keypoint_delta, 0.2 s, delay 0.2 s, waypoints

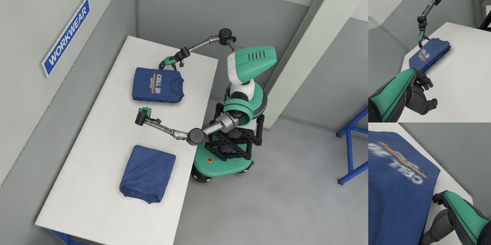R 96 1773 1539, -1 100 0, -100 -1 4, 96, tips 15 -12 123, 21 105 124, 4 106 126, -13 107 122, -28 101 104. L -30 1677 1039, 2 100 8, -14 8 -99, 30, tips 15 -24 124, 21 -69 125, 4 -70 125, -13 -69 122, -27 -71 110. Base. Camera 2623, 10 85 52, 99 -12 0

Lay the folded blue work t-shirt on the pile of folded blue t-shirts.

R500500490502499498503501503t502501500i501499501m500500500r500500500l499503498 L499500500501500501501500501t500501500i500500500m500500500r500500500l500500500 B500500500
